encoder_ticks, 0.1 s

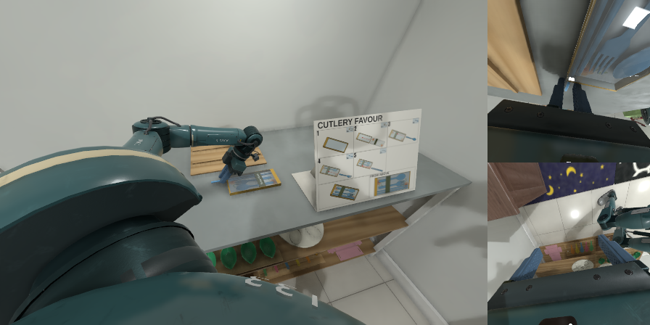R joints 12 135 -42 115 -41 53 104, 286 -481 166, 8 15 -98, -87 49 1, 107. L joints 61 65 -76 92 -105 112 -3, 354 445 19, -48 29 -83, -51 -86 -1, 17. Torso joints 327. Base. Head 45 40. Camera 89 60 485, 54 54 -64, 71 -71 0
2190,3580,1574,3356,1579,2653,3227,107,2747,2785,1183,3096,856,3328,2008,17,327,0,0,2048,2561,2503

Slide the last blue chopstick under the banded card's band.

2189,3580,1573,3356,1578,2652,3227,107,2760,2788,1174,3100,862,3331,2010,17,328,0,0,2048,2560,2503
